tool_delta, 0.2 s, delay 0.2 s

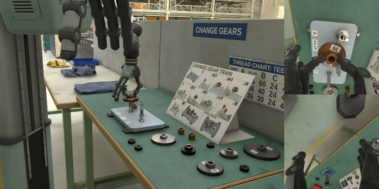R -66 28 403, 0 100 0, 28 0 96, 126, tips 0 -75 145, 23 74 147, 0 74 147, -23 74 147. L -50 332 1293, -1 100 0, 91 0 41, 21, tips 0 20 144, 23 -79 144, 0 -18 145, -23 -79 144. Base. Camera 450, 0 25 97, 100 -2 0

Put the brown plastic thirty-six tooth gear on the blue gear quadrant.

R501500500500500500500 L500500507500500500485t500472486i500500500m500541475r500500500 B500500500
